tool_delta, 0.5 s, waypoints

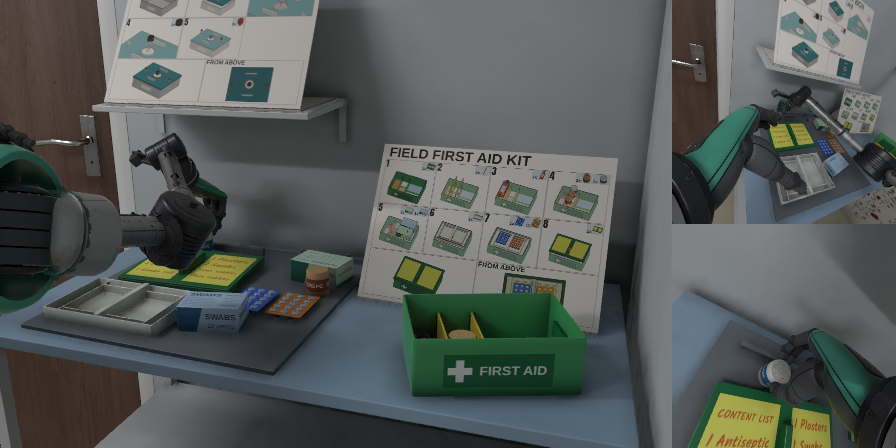R -294 446 1405, 0 100 0, 50 0 86, 36, tips 16 20 124, 24 71 125, 6 71 125, -10 40 61, -21 39 55. L -569 218 1143, 80 55 -24, -33 7 -94, 96, tips 15 12 123, 21 -106 124, 4 -106 125, -13 -107 122, -28 -104 102. Base. Camera 507, 0 29 96, 100 1 0

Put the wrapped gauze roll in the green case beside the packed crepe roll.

R478500468491502505485t500507499i499497500m500496499r499501497l500501497 L500500500
